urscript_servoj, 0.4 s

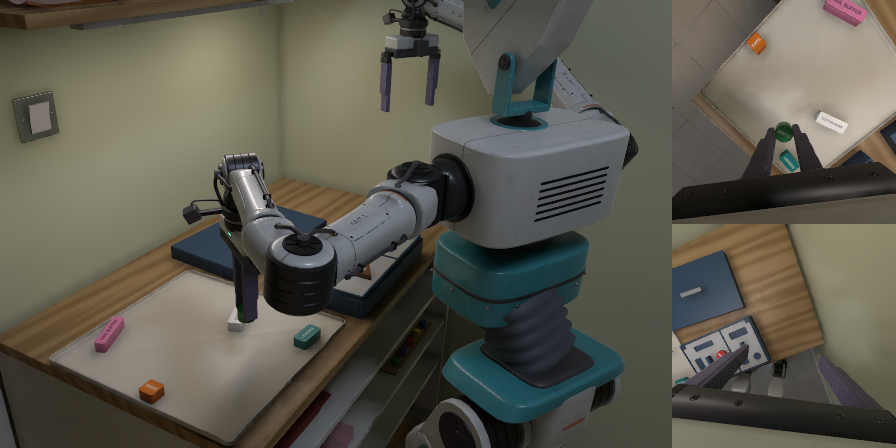R joints 120 13 -94 51 -68 110 -139, 540 -119 1147, 0 0 -100, 0 -100 0, 128. L joints 91 119 -84 132 93 -95 -81, 214 473 914, 1 1 -100, 100 -8 1, 32. Torso joints 321. Base. Camera -666 833 1523, 77 -48 -42, -52 -85 2
servoj([2.0908, 0.2203, -1.6448, 0.8904, -1.1897, 1.9174, -2.4224]) # right
rq_move(0) # right
servoj([1.5853, 2.0755, -1.4742, 2.3105, 1.6319, -1.6524, -1.4121]) # left
rq_move(192) # left
set_torso([0.321])
set_base([0.000, 0.000, 0.0000])

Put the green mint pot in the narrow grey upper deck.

servoj([2.0896, 0.2222, -1.6448, 0.8946, -1.1898, 1.9150, -2.4206]) # right
servoj([1.5748, 1.7971, -1.4573, 2.4485, 1.6570, -1.6393, -0.9754]) # left
rq_move(203) # left
set_torso([0.322])
set_base([0.000, 0.000, -0.0004])
